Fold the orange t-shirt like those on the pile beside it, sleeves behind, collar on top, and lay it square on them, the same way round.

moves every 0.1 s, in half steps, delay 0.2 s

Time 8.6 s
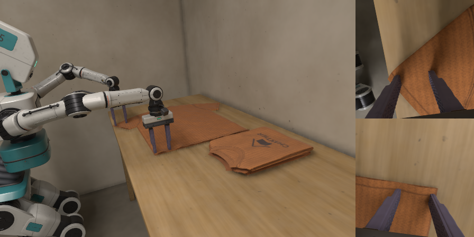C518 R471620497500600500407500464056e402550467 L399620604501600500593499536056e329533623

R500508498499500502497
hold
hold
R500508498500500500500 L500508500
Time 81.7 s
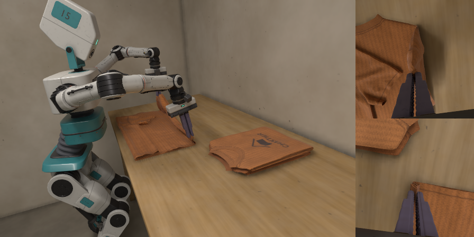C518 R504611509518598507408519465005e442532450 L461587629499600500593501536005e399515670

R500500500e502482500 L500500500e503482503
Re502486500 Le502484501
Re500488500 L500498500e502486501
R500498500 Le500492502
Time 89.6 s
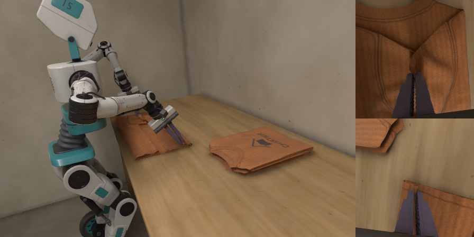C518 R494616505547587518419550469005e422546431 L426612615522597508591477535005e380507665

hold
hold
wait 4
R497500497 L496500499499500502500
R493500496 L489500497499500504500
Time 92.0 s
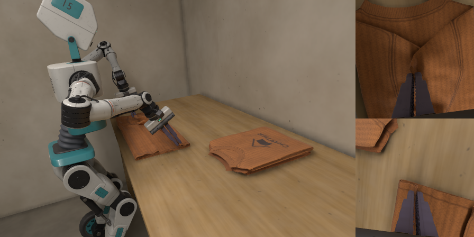C518 R490616503547587518419550469005e417548430 L420612613516598506592483535005e379507665

R500498502491500523500 L500498500497498511500
R500498500491500523531 L500500500497500511535
R500498500493500522500 L500500500497502511500
R500498502493500522510 L500500500495500512522
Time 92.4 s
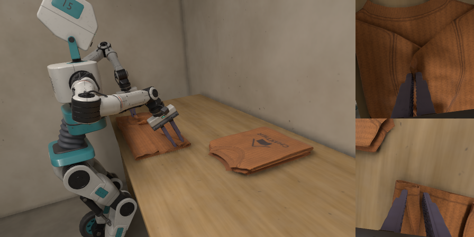C518 R490616503535593513413537467039e424545432 L420612613510599504593490536017e379507666

R500498500491500523500 L500500500494500510500
R500498500491500523508 L500500500496500509508
R500498500491500523500 L500500500497500511500
R500500500491500523500 L500500500497500511500
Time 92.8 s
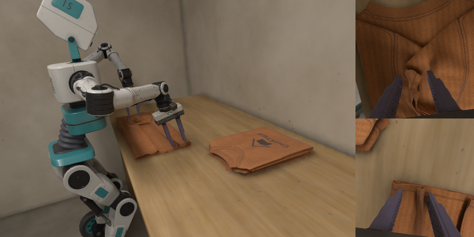C518 R490615503518598507408519466058e435542436 L420612613502600500593498536057e379510667

R500500500491500521500 L500500500497500511500
R500498500491500521500 L500500500497500511500
R500498500491500523500 L500500500496500509500
R500498500491500523500 L500500500496500509500
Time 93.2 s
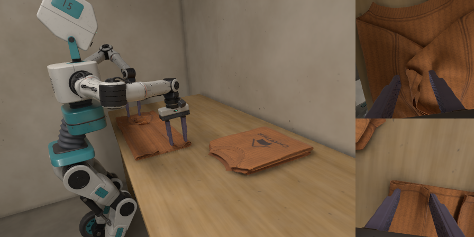C518 R490615503501600501406502465058e444539442 L420612613493600498593507536058e381512667

R500498500491500523500e538480538 L500500500495500512500
R500498500493500520500 L500500500497500511500
R502498501495500512500
hold
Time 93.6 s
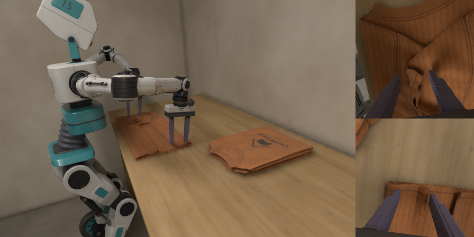C518 R490615503484599494408483465058e453535449 L420612613485599494592516535058e382514667

L500500500
hold
R500500500 L500500500498500500500
L500500500
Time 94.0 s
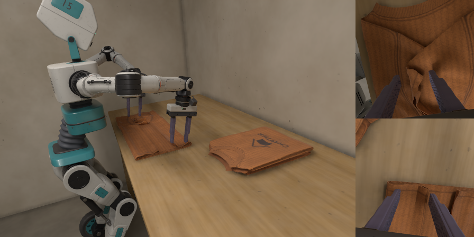C518 R490615503480598492409479465058e456534452 L420612613484598494592518535058e383515666

R500496500 L501502496
R500492500501500498500 L504504485500500502500e515496486
R500488498503500495500 L505504478499500504500
R500486498 L503502477499500504500
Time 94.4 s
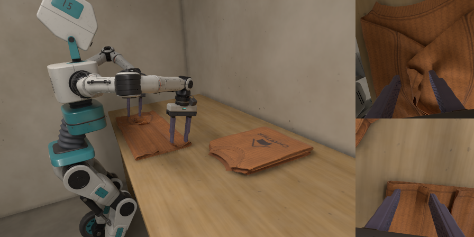C518 R490614504481598493408480465058e456534452 L420612612483598493592518535058e383515666

R500486500501500496500 L498502476
R500484500501500496500 L496502474
R500484498503500495500 L490502474
R500484500503500495500 L485502473
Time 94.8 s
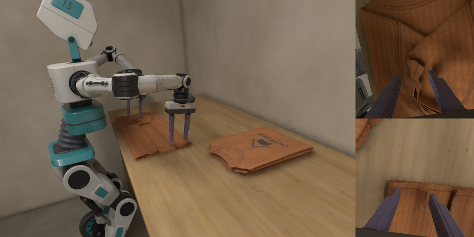C518 R490611503484599494408483465058e454534450 L420613607481598493591521535058e387515663

R498484500501500496500 L481500474498500500500
R500482500501500496500 L479500474
R500482502502500493500 L477500475
R499482504 L475500475
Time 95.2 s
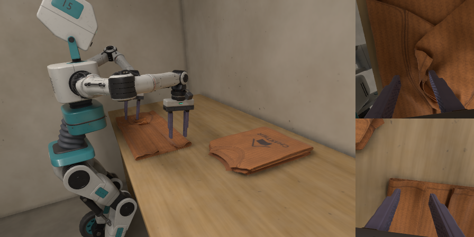C518 R490608503488599496407487465058e452535448 L417613602481598492591521535058e389515661

R499482504501500496500 L476498477
R497484505503500495500 L477496481
R497484505503500495500 L478490485
R497482505501500496500 L480482486
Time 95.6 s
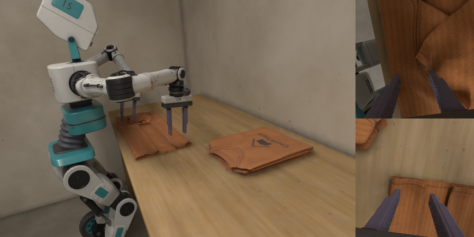C518 R490603504492600497407492465058e450535446 L412613596481598492591521535058e390514659

R498484507501500496500 L486476491e493476496
R498486507501500496500 L491474498e491480498
R498486507503500495500 L496474501
R498486507503500495500 L496474501
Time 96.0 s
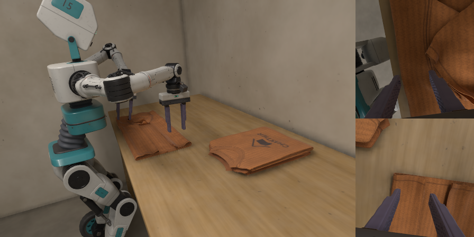C518 R489600505496600499407496465058e449535445 L408609593481598492591521535058e389511659

R499486506501500496500 L499474502
R498488507501500496500 L499474504
R498492507 L499480504
R499496502
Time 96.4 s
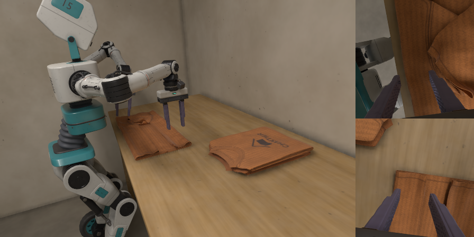C518 R489597507499600500406499465058e448535444 L407603594481598492591521535058e387508659

hold
hold
R503500514500496500488 L507500502500510500488
R507502527500492500500 L514500505500518498500
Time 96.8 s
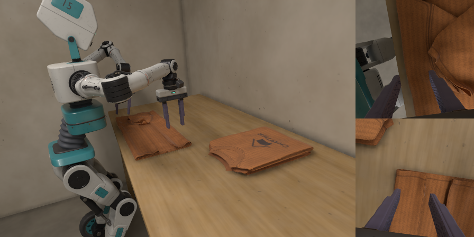C518 R488596507500600500406500465058e448535444 L407601594481598492591521535058e386507660

R508504533500488500500 L516502506500522498500
R506504534500488500500 L516502506498524499500
R507502535500488500500 L518500506498524499500
R507502537500488500500 L518500508499524496500
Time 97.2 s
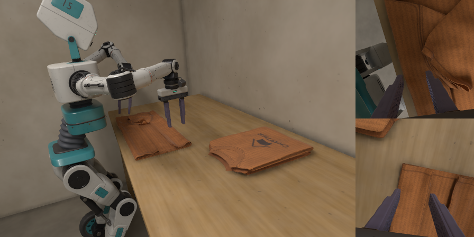C518 R490597513500600500409500458054e451533448 L410601595481598494595520522046e387508660

R507504537500488500500 L518502508499526496500
R507504539502488500500 L518502508497526497500
R510502541502488500500 L520502507497526497500
R510502541500486500500 L520500507499528496500
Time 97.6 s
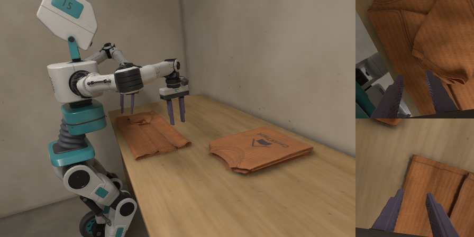C518 R491597521500600500413500450046e456530453 L414601597482598496598519503046e388510659

R508504541500486500500e523482536 L520500507500530498500e507502494
R508504543500486500500 L520502507498530499500e507502494
R508502543500486500500 L521502509497528497500
R509504545500486500500 L521502509497528497500
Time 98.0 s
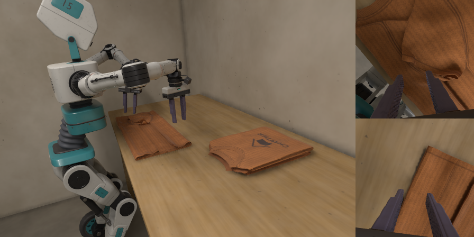C518 R493598530500600500419500442046e462528461 L418602598483598499597517481046e390512659

R509504545502486500500 L523500509499530496500
R509502545502486500500 L522500507499532496500
R511502545500486500500 L522500507497532497500
R509504547500484500500 L523502509497530497500
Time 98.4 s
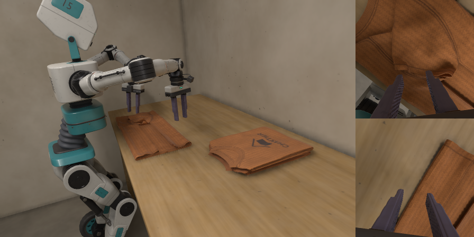C518 R495599539500600500425500434046e467525469 L422602600485599500592514463046e391513659

R509504547500484500500 L523502509497530497500
R509504545500486500500 L523500509499532496500
R509504545502486500500 L523500509499532496500
R509504547501484498500 L523502509497532497500
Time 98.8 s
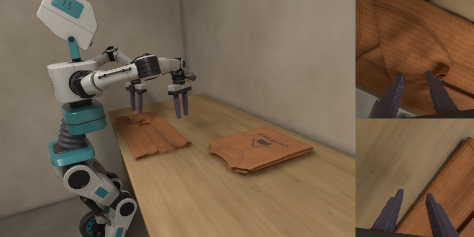C518 R497599549499600500433499426046e471525479 L427602602487599501581511442046e392516659

R509504547500484498500 L523502509497532497500
R511504547500486500500 L523502509499530496500
R511502545502486500500 L523500509499530496500
R509504545502484500500 L522500507498532499500
